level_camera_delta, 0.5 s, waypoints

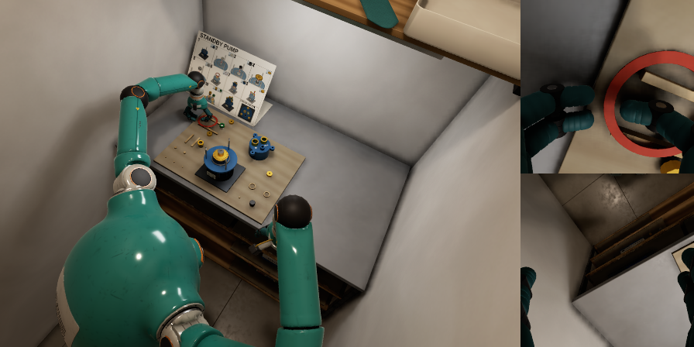R 123 786 296, 0 100 0, -49 0 87, 126, tips 0 -75 146, 12 74 147, -12 74 147. L -172 1131 1076, 1 100 0, 98 -1 -19, 20, tips 0 19 129, 12 -18 130, -12 -18 130. Base. Camera 1145, 9 82 57, 99 -11 0

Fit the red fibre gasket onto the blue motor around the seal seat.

R500500500 L500500500500500500486t500493500i500509500m500509500 B500500500
